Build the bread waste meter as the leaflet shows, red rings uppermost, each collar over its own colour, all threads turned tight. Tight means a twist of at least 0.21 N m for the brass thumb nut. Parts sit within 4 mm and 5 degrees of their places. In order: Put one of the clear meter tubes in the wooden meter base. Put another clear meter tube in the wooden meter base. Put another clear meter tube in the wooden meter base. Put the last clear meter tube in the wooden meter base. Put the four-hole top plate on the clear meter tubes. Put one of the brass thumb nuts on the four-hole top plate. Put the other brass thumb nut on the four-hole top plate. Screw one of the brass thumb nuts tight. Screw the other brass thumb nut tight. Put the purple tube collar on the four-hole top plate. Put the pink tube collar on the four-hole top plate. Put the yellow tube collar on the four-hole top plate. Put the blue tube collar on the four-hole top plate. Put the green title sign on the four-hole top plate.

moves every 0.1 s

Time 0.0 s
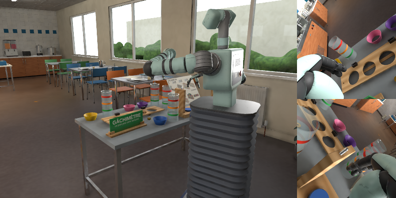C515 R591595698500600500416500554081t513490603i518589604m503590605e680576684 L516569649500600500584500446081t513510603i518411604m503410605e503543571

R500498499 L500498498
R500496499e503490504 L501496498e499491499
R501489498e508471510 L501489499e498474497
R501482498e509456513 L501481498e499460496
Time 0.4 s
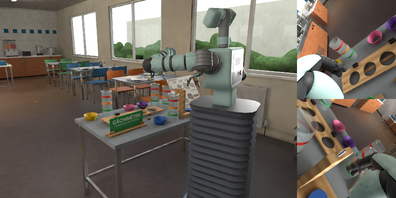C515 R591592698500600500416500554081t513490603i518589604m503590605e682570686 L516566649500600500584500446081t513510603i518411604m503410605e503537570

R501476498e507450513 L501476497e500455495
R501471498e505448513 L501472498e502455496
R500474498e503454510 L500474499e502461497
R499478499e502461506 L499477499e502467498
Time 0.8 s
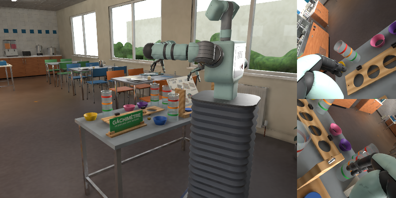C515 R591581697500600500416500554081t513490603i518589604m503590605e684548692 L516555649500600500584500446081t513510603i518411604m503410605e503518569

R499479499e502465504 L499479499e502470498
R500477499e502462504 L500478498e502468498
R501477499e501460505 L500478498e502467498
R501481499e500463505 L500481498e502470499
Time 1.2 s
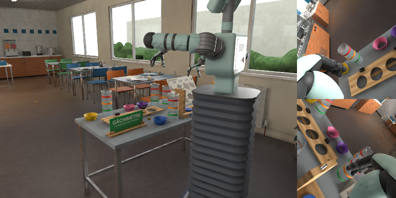C515 R591572698500600500416500554081t513490603i518589604m503590605e684530694 L516547649500600500584500446081t513510603i518411604m503410605e504503568

R500488498e499471503 L501488498e502476500
Re499481503 Le501486501
L500498499
hold
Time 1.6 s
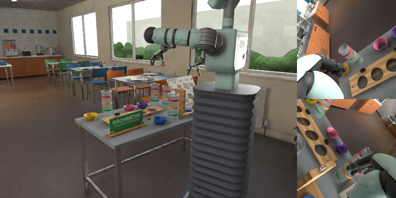C515 R591570697500600500416500554081t513490603i518589604m503590605e684522696 L516544649500600500584500446081t513510603i518411604m503410605e505496568

hold
hold
hold
Lt500504499i500495498m500498499
Lt499511494i500488493m500491495
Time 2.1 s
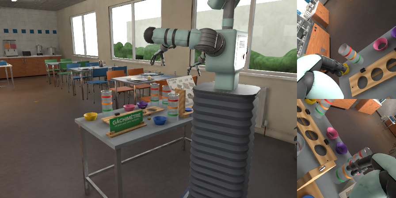C515 R591570698500600500416500554081t513490603i518589604m503590605e684522696 L516544649500600500584500446081t513512603i518408603m503409605e505496568

Lt500517490i500484490m500486491
Lt500516488i500485489m500485490
Lt500511491i500488491
Li500491492m500492493
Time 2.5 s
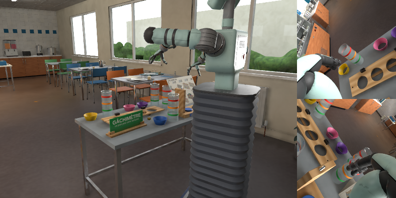C515 R591570698500600500416500554081t513490603i518589604m503590605e684522696 L516544649500600500584500446081t512530591i518394595m503394594e505496568

Li500495495
Lt501501498i500496495
Li500496495
Lt500500499i500496495m500499500
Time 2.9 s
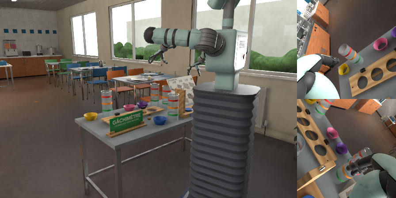C515 R591570698500600500416500554081t513490603i518589604m503590605e684522696 L516544649500600500584500446081t513531589i517391593m503390591e505496568

Li500497495
Li501497495
Rt500497499i500504498m500502499
Rt500490495i500512494m500508496 Li500501499
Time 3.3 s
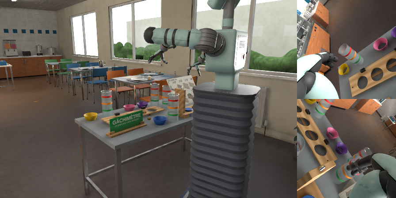C515 R591570698500600500416500554081t513489603i518590604m503590605e684522696 L516544649500600500584500446081t512531589i518389589m503389591e505496568

Rt499484491i500515491m500512493
Rt499484489i500517489m500518488 Li500501501
Rt498489490i500514488m500513490
Rt499494493i500509491m500509492
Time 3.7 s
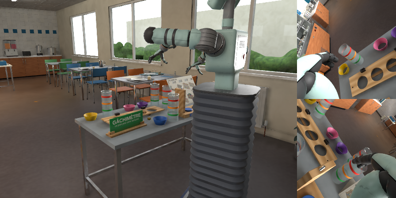C515 R591570698500600500416500554081t511471591i518607594m503608593e684522696 L516544649500600500584500446081t512531588i518390589m503389591e505496568

Ri500505494
Rt502498498i500502497
hold
R498500499500498500500
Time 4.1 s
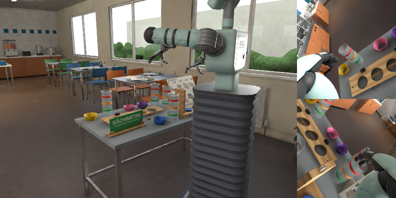C515 R591570698500600500416500554081t512469589i518610590m503611590e684522696 L516544649500600500584500446081t512531588i518390589m503389591e505496568

R492503499499495499500
R483508498497491499500e485517506
R472511496497485500500e477527507
R462512492497479500500
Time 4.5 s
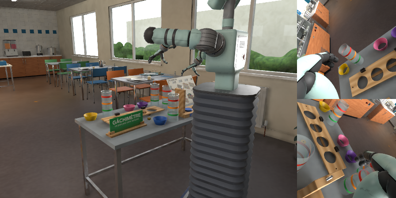C515 R581575696502600496407503537081t513469589i518610589m503611590e677528698 L516544649500600500584500446081t512531588i518390589m503389591e505496568

R454511487497474501500
R449509481498471502500e451519513
R447506476500470502500e447511513
R450501475502471503500e447507510
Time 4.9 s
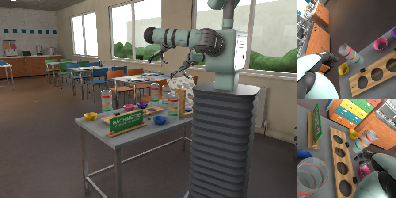C515 R559579688503600495400503494081t513469589i518610589m503611590e656537703 L516544649500600500584500446081t512531588i518390589m503389591e505496568

R457498476503475504500e454503506
R468498480503480503500e464500504
R481496487503487502500e477498502
R493497493e490499501
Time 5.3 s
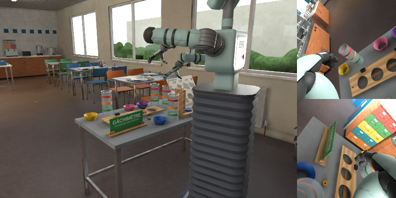C515 R547579681501600500405501469081t513469589i518610589m503611590e640537705 L516544649500600500584500446081t512531588i518390589m503389591e505496568

R499498497500499501500
hold
hold
hold
hold
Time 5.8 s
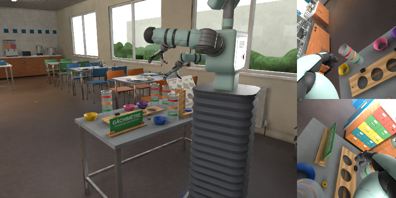C515 R546579681500600500405500468081t513469589i518610589m503611590e639537705 L516544649500600500584500446081t512531588i518390589m503389591e505496568

R500498498
R500497497
hold
R501497498
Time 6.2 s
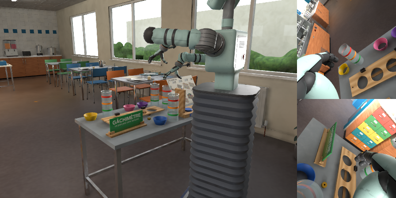C515 R546579681500600500405500468081t513469589i518610589m503611590e639537705 L516544649500600500584500446081t512531588i518390589m503389591e505496568

hold
hold
R501512496t500503503i500497503m500497503
R502526493500499500500t500505505i500495505m500495505
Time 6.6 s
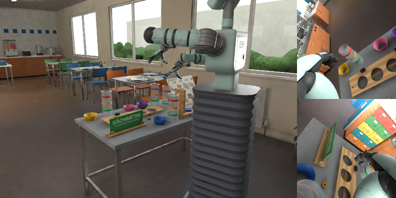C515 R546579681500600500405500468081t513469589i518610589m503611590e639538705 L516544649500600500584500446081t512531588i518390589m503389591e505496568

R503533491i500496504
R503535492501499500500i500495504m500495504
R503531494t500502501i500495503m500495503
R502524497t500502501
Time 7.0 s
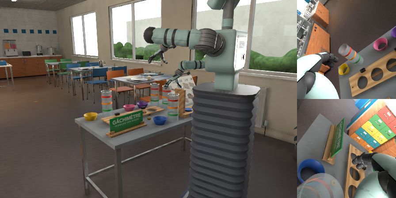C515 R548596678500600500406500467081t513474594i518603595m503604596e640546701 L516544649500600500584500446081t512531588i518390589m503389591e505496568

R501512498t500502502
Rt500502502i500499501m500499501
Rt500501501i500501500
R500498499t500505502i500496502m500497501
R500500499t500501500i500499500m501500500
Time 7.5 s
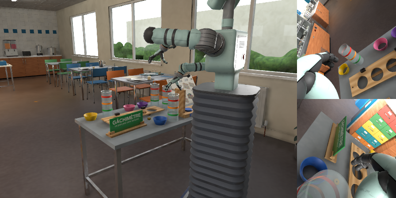C515 R548600677500600500406500467081t513476596i517602596m503602598e640548700 L516544649500600500584500446081t512531588i518390589m503389591e505496568

R500507499m500501500
R501516499500500501500
R501519499i500501500
R501517499
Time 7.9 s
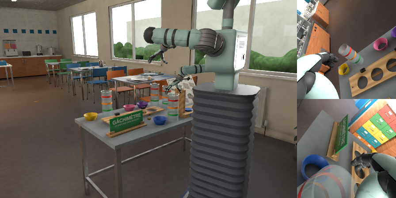C515 R548606678500600500406500467081t513478596i517601597m503602598e641551698 L516544649500600500584500446081t512531588i518390589m503389591e505496568

R501510499
hold
hold
R500498498
Rt502498501i501493505m500494506
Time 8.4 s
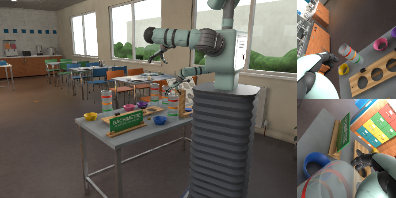C515 R548609678499600500406500467081t513477596i517601597m503602598e641552697 L516544649500600500584500446081t512531588i518390589m503389591e505496568

Rt504503504i501488506m500486505
Rt504512507i501483506m500483504
Rt499518506i500482505m500482503
Rt497519505i499482503m500485502
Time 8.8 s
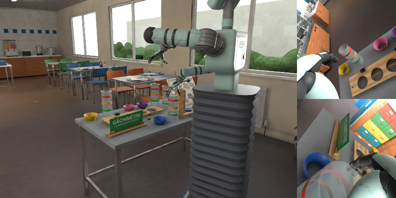C515 R548609678499600500406499467081t516485602i519586603m503586604e641552697 L516544649500600500584500446081t512531588i518390589m503389591e505496568

Rt495517503i499482502m500485501
Rt494517502i499482502m500483500
Rt496522502i499482501m500482499
Rt496525501
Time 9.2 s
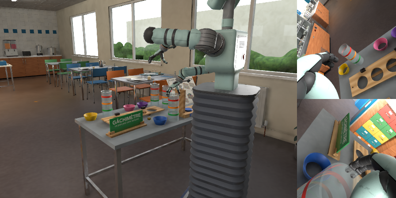C515 R548609678499600500406499467081t511489602i518584604m503584605e641552697 L516544649500600500584500446081t512531588i518390589m503389591e505496568

Rt498527501m501482499
hold
hold
R507487494500502500500
R516477487500505500500
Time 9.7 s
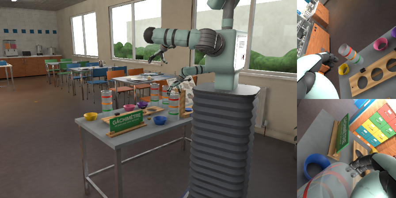C515 R550606676499600500405499469081t511491603i519585604m503586605e642551697 L516544649500600500584500446081t512531588i518390589m503389591e505496568

R529480479500508500500e528500497
R539488474500511500500
R545492475500513500500
R547492481500514500500
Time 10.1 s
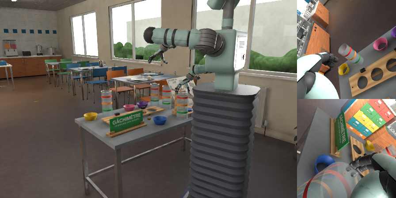C515 R565601668499600500401499484081t511492603i519586603m503586605e658552694 L516544649500600500584500446081t512531588i518390589m503389591e505496568

R547492496500514500500
R546493511500514500500
R543494523500513500500
R539494531501513499500
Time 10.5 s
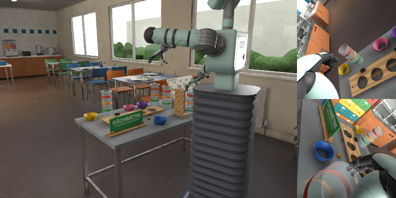C515 R588598674498600500400498508081t511493603i519587603m503588604e680543690 L516544649500600500584500446081t512531588i518390589m503389591e505496568

R538494533501512499500
R537493533501512500500e531461492
R537493534501512500500e527464489
R538493534501513500500e522464489
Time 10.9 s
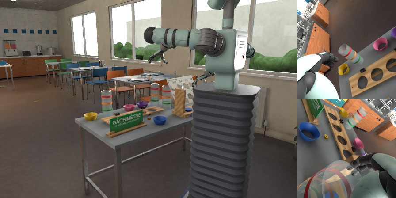C515 R602596688498600501403498524081t512494604i519589602m503589604e693525687 L516544649500600500584500446081t512531588i518390589m503389591e505496568

R537494534501513500500e517466490
R537494535501512499500t502521500e516469489
R537493535501512499500
R536493536501513500500
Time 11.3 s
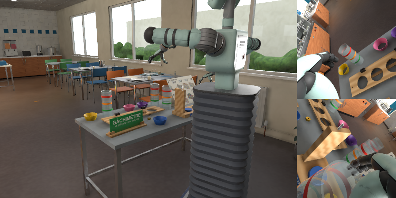C515 R620593706498600501410498544081t515494604i519589602m503589604e701510683 L516544649500600500584500446081t512531588i518390589m503389591e505496568

R528493539501515500500t497521500
R515492542501517500500t494521499m501477500
R494491541501517500500t492521499
R475491537501515500500
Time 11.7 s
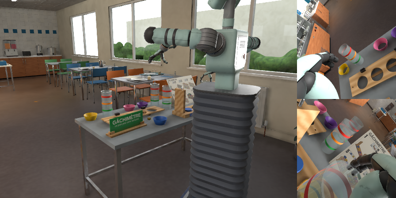C515 R622591724498600502423498564081t512494604i519589602m503590604e700508684 L516544649500600500584500446081t512531588i518390589m503389591e505496568

R464492533501514500500
R461494528501513500500
R470503520501509500500
R483512510501505500500
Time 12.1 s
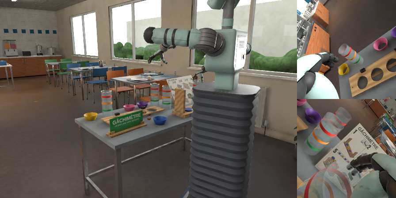C515 R607592735499600502434498575081t510494604i519590602m503590604e689519693 L516544649500600500584500446081t512531588i518390589m503389591e505496568

R493510502
hold
R500498498
hold
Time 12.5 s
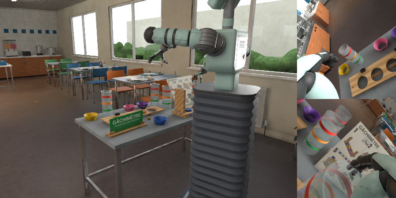C515 R606594736499600503435497576081t510494604i519590602m503590604e687524693 L516544649500600500584500446081t512531588i518390589m503389591e505496567

hold
hold
R501500497500500499500
R502502495500500497500
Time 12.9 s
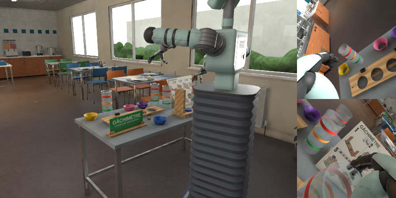C515 R607595735500600502435498576081t510494604i519590602m503590604e687524693 L516544649500600500584500446081t512531588i518390589m503389591e505496567

R502501495
R501498497500500499500
hold
hold
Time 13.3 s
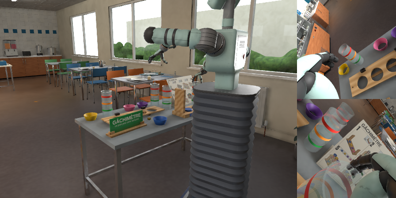C515 R607595735502600502435500576081t510494604i519590602m503590604e687524693 L516544649500600500584500446081t512531588i518390589m503389591e505496568

R500498498
R500500498
R500502498500500499500
R501502498
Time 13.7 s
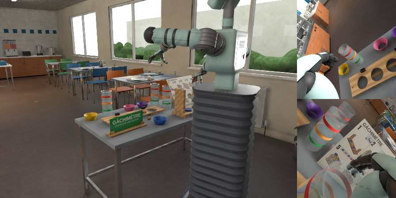C515 R607597734503600502435500576081t510494604i519590602m503590604e686525693 L516544649500600500584500446081t512531588i518390589m503389591e505496568

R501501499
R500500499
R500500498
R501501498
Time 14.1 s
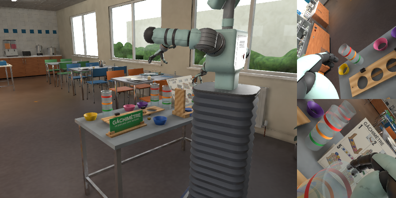C515 R607598735503600502435500576081t510494604i519590602m503590604e686526693 L516544649500600500584500446081t512531588i518390589m503389591e505496568

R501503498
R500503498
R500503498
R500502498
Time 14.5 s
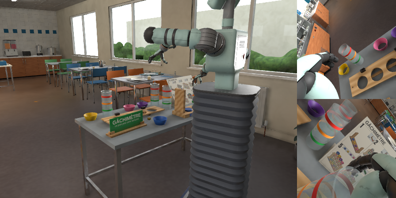C515 R607600734503600502435500576060t509505604i518576605m504578605e686528692 L516544649500600500584500446081t512531588i518390589m503389591e505496567

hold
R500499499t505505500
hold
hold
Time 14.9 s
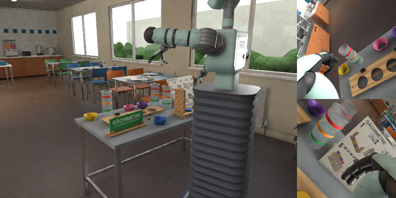C515 R607601734503600502435500576039t511514604i517565605m504567604e686529692 L516544649500600500584500446081t512531588i518390589m503389591e505496568

hold
Rt500499500i500501500m500500501
Rt500492501i500507500m500506501
Rt500487501i500512500m500511501
Rt500483500i500516500m500516500
Rt500482499i500514500m500517500
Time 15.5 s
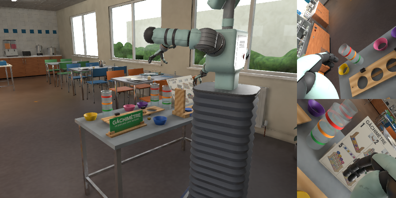C515 R607601734503600502435500576056t513505605i517574606m504574606e686529692 L516544649500600500584500446081t512531588i518390589m503389591e505496568

Rt500482496i500517496m500518497
Rt500483493i500517492m500516494
Rt501487493i500512493m500514493
Rt499492495i500510494
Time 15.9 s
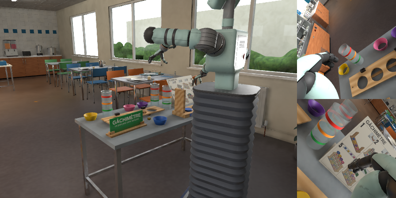C515 R607601734503600502435500576081t513481599i517595602m504597601e686529692 L516544649500600500584500446081t512531588i518390589m503389591e505496568

R500497499t499495497i500506495
Rt500498498
hold
R501497498t501500500
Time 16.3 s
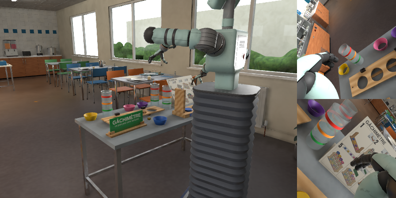C515 R607600735503600502435500576081t513477596i517600597m504602598e686529692 L516544649500600500584500446081t512531588i518390589m503389591e505496568

hold
hold
hold
R500497499
R500495499
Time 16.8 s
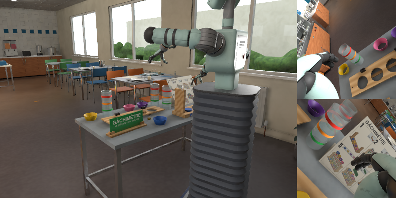C515 R607600735503600502435500576081t513477596i517601597m504602598e686528693 L516544649500600500584500446081t512531588i518390589m503389591e505496568

R500483498
R500471498
R500467498
R500470498
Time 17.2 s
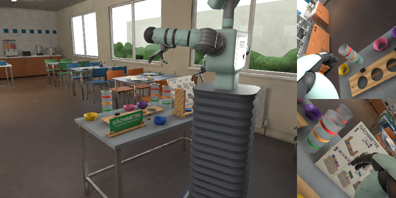C515 R607592735503600502435500576081t513477596i517601597m504602598e687519694 L516544649500600500584500446081t512531588i518390589m503389591e505496568

R501482498
hold
R500498499
hold
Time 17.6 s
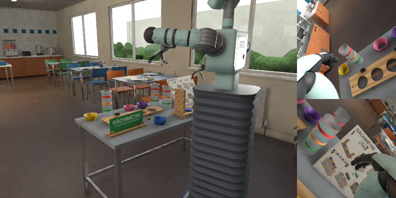C515 R607586734503600502435500576081t513477596i517601597m504602598e687515695 L516544649500600500584500446081t512531588i518390589m503389591e505496568

R502500501
R510508508497501498500
R518517515495502497500
R523523520494503496500
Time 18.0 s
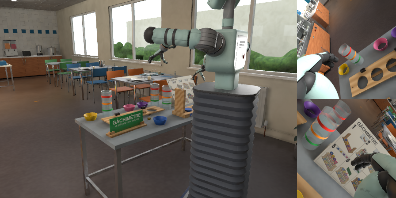C515 R611590738506600498436505577081t513477596i517601597m504602598e686515695 L516544649500600500584500446081t512531588i518390589m503389591e505496568

R526527523492503496500
R527527524492503496500
R527527524493503495500
R527527524493503495500
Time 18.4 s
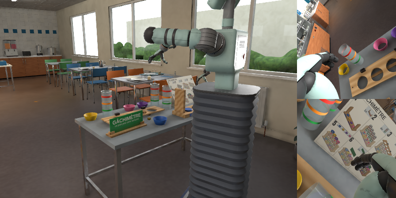C515 R623603749512598485441519578081t513477596i517601597m504602598e682521697 L516544649500600500584500446081t512531588i518390589m503389591e505496568

R527527524493504495500
R526528523493504495500
R524528521494503495500
R516527513496502497500
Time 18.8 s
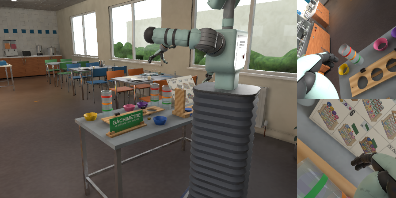C515 R634616760518595473447533578081t513477596i517601597m504602598e673534698 L516544649500600500584500446081t512531588i518390589m503389591e505496567

R508524505
R503513501501500499500
R501502499
hold
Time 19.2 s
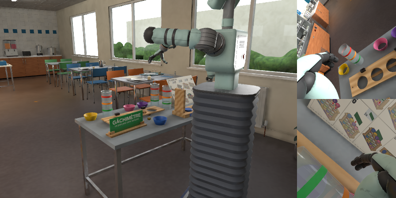C515 R636623762519594471447534578081t513477596i517601597m504602598e668540698 L516544649500600500584500446081t512531588i518390589m503389591e505496567

hold
hold
hold
R509506501
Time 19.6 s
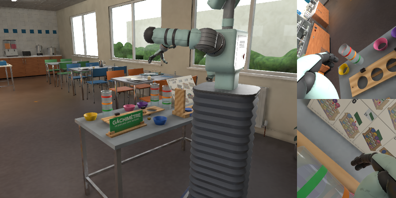C515 R637624762519594472447534578081t513477596i517601597m504602598e668540698 L516544649500600500584500446081t512531588i518390589m503389591e505496567

R516513503
R514518499500500499500
R509521493500500499500
R505522491
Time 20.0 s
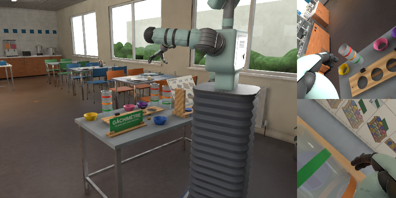C515 R642633762519594471448535578081t513477596i517601597m504602598e663546696 L516544649500600500584500446081t512531588i518390589m503389591e505496567

R504521491
R503512494
hold
hold
hold
